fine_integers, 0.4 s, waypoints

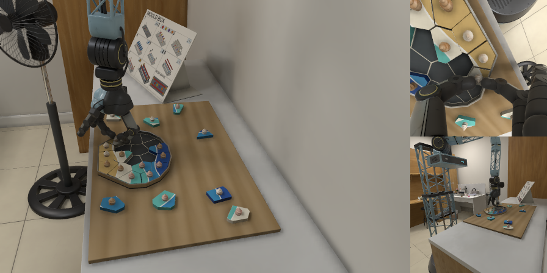R 491 250 35, 0 2 -100, -76 65 1, 8, tips 0 -17 158, 30 111 168, 0 14 160, -30 111 168. Base. Camera 441 -645 615, 30 78 -54, 94 -32 6
49148,24990,3541,-13043,28532,236,779,0,-1682,15840,3034,11131,16797,0,1427,16032,-3034,11056,16752,0,0,0

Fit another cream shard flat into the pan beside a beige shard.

49138,24997,3747,-13043,28534,234,1668,0,-2097,15842,3034,11927,16213,0,1850,16031,-3034,11903,16151,7,0,1
